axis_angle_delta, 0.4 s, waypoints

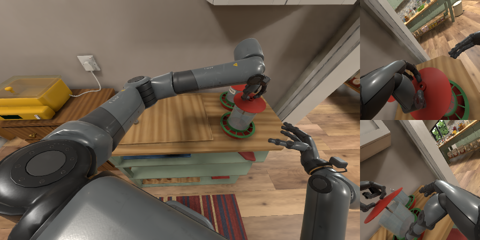R 548 -219 898, 46 85 -26, 88 -48 0, 96, tips 17 -13 122, 29 106 123, 6 107 125, -18 107 121. L 636 -72 963, -1 -1 -100, -77 64 0, 10, tips 16 -28 108, 25 -63 109, 6 -45 63, -14 -42 57. Base. Head 25 49. Camera 121 32 1312, 59 27 -76, 42 -91 0

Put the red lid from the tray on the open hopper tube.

right position: 0.0 0.0 0.0
left position: 0.2 -0.2 -2.3; rotation: -0.04 1.00 -0.01 1.4; gripper: 0.0; thumb: 0.4 -1.1 -0.5; index: -0.1 1.1 -0.6; middle: 0.0 0.0 0.0; ring: 0.0 -0.1 0.0
base: 0.0 0.0 0.0
